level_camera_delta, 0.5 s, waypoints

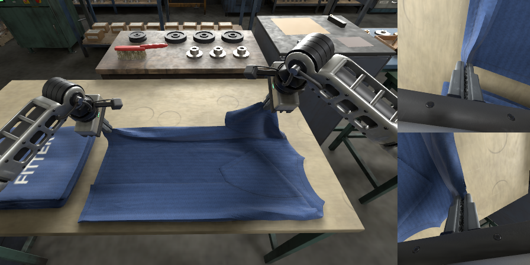R 198 351 416, 0 90 44, 1 -44 90, 3. L -298 452 415, 0 93 36, -1 36 -93, 3. Base. Head 0 49. Camera 1347, 0 75 66, 100 0 0

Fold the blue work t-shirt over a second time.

R505473491502500500497 L499489496502500500497 B500500500
